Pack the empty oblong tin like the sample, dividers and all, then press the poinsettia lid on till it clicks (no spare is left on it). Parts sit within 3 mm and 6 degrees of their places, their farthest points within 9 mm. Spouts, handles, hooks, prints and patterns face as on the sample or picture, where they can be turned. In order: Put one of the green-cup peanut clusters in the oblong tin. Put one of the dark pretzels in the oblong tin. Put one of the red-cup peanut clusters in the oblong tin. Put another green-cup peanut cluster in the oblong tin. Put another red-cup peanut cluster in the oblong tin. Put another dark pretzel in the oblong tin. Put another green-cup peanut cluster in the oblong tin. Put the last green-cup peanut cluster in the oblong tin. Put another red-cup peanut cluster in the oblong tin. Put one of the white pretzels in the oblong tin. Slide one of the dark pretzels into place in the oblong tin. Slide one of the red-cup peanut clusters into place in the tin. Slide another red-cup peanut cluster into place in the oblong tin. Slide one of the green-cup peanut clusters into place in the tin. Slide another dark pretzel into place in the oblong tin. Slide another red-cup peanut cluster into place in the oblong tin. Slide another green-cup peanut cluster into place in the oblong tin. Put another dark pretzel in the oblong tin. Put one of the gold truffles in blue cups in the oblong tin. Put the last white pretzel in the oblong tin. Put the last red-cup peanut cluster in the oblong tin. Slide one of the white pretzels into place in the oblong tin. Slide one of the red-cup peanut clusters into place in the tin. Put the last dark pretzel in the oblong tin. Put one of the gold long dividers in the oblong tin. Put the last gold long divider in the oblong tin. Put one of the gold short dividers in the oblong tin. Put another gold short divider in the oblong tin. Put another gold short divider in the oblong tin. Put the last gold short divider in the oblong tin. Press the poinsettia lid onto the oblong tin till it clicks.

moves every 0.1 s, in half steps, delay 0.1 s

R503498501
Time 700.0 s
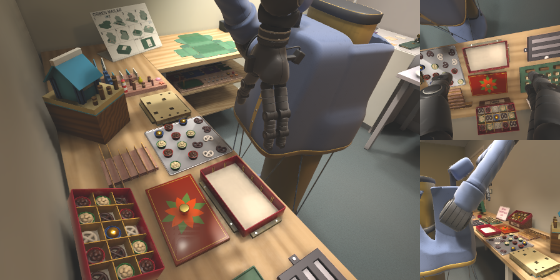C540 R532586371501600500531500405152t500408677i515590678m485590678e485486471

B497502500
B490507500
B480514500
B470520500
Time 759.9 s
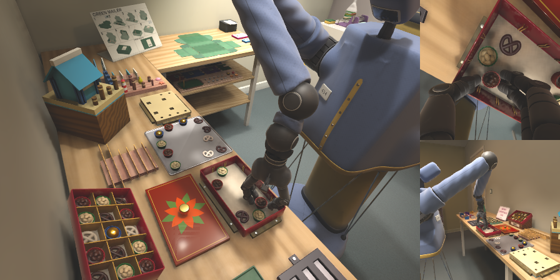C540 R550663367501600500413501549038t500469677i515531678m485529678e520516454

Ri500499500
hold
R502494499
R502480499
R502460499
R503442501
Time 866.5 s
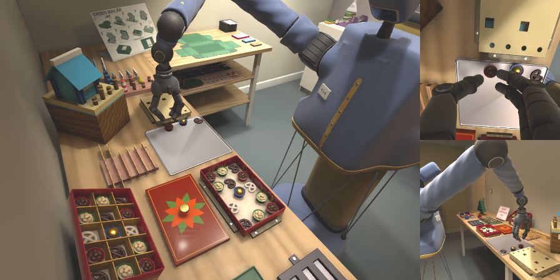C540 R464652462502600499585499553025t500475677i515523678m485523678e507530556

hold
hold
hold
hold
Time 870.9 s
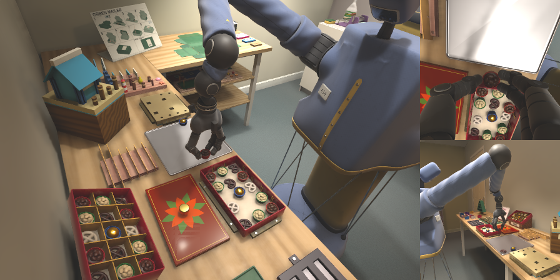C540 R505651406501600500579499562031t500473676i515526678m485526678e501524507

R579502397499494498500e508508395
R577502398499494498500e512506397
R580500399499494498500e518508395
R579502401498494501500e522510398
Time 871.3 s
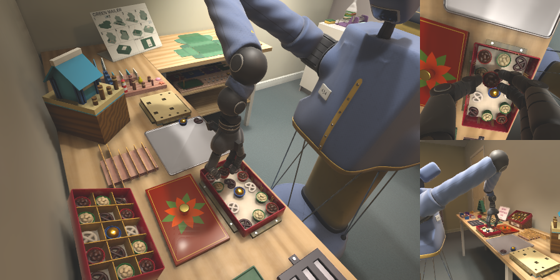C540 R521651384501600501576499565030t500473676i515526678m485526678e503524484

R575502406498494501500e524510404
R559500426e521510425
R539500453499498498500e513508454
R519498478e504508481
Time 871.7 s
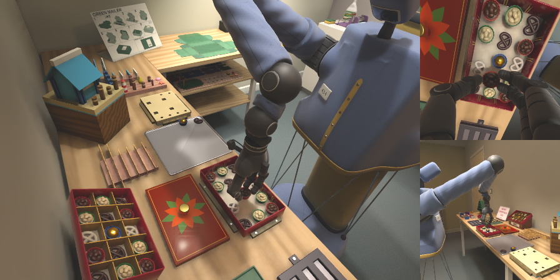C540 R535652365500600501573499568030t500473676i515526678m485526678e509525463

R507498493
hold
hold
R502498499
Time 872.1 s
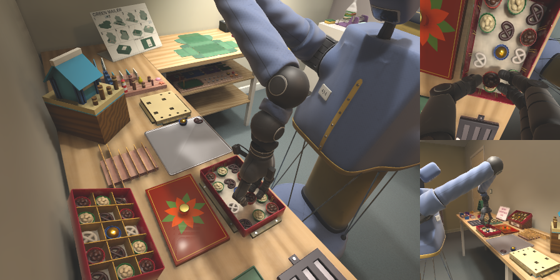C540 R537652363501600500573499568030t500473676i515526678m485526678e510526460

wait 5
R500498500
hold
hold
hold
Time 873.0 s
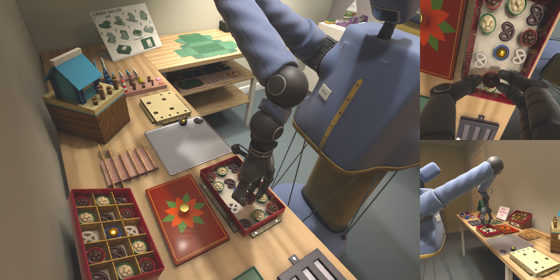C540 R537652363501600500573499568030t500473676i515526678m485526678e510526461

R503500501
R503506501
R501518502
R501530502
R503540501
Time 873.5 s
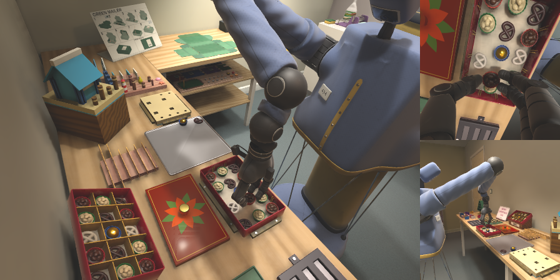C540 R537654363501600500573499568030t500473676i515526678m485526678e509527461

R502540499
R502530499
R502516499i500496499m500495498
hold
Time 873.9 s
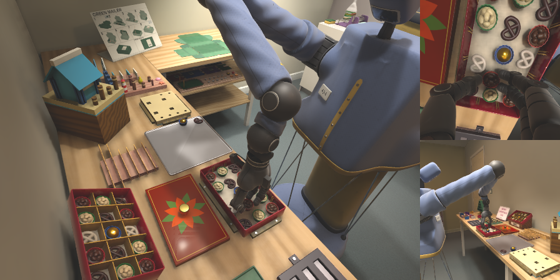C540 R537662363501600500573499568030t500473676i515526678m485526678e507532459

hold
hold
Rt500503499i500498500m500497499
Rt500499500i500499500m500500501
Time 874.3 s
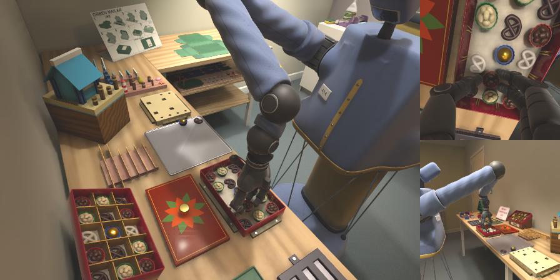C540 R537663363501600500573499568030t500473676i515526678m485526678e507533458

Rt500499500i500502500m500502500
Rt500498500i500503500m500503500
hold
Rm500501500
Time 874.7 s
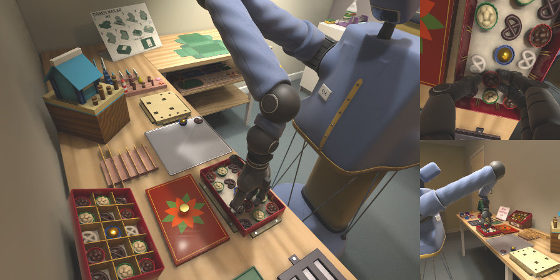C540 R537663363501600500573499568034t500471677i515528678m485527678e507533458

Rt500499500m500501500
hold
R503486501t500499500
R504466500
R504446500e513466513
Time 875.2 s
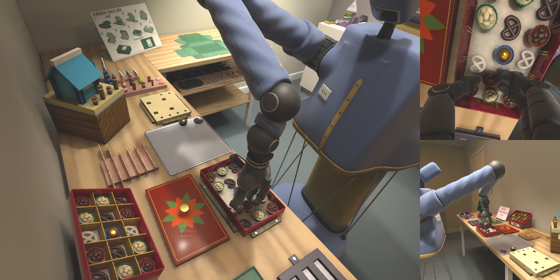C540 R537662363501600500573499568037t500470677i515529678m485529678e507532459

R507436503
R515444519505500497500
R526466545511500491500
R538486566515500483500
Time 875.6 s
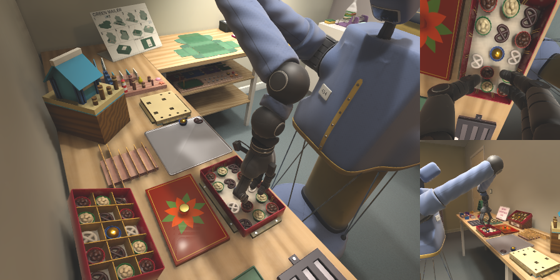C540 R539650366502600502573497568038t500469677i515529678m485529678e510525462

R544494583519500481500
R541496576517500482500
R531498552511500488500e491504520
R518500524507500493500
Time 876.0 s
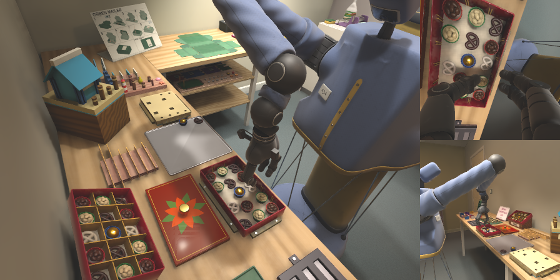C540 R547649382514598512572481567038t500469677i515529678m485529678e506525470

hold
hold
hold
R503498501
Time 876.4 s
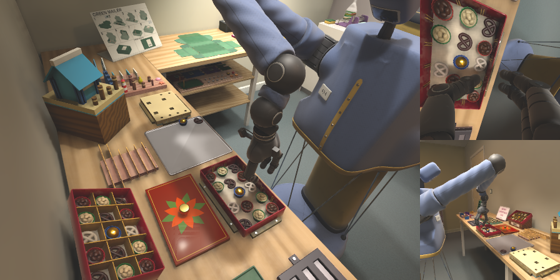C540 R549649384516598514571478567038t500469677i515529678m485529678e506525471

hold
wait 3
Rt500492500i500509500m500509500
Rt500483500i500517500m500517500
Rt500476500i500524500m500524500
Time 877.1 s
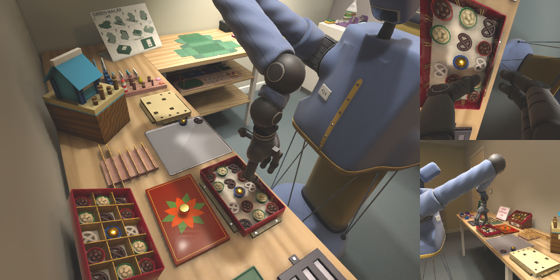C540 R549649384516598514571478567041t500468677i515531678m485531678e506525471

Rt500474500i500527500m500526500
Rt500476500i500528500m500527500
Rt500475500i500524500m500524500
Rt500473499i500527499m500527499
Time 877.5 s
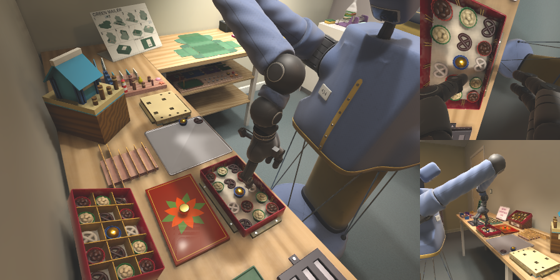C540 R549649384516598514571478567093t500441677i515557679m485557679e506525471

Rt500473497i500527496m500528496
Rt500476492i500528490m500528490
Rt500476487i500527485m500527485
Rt500476483i500524485m500524485
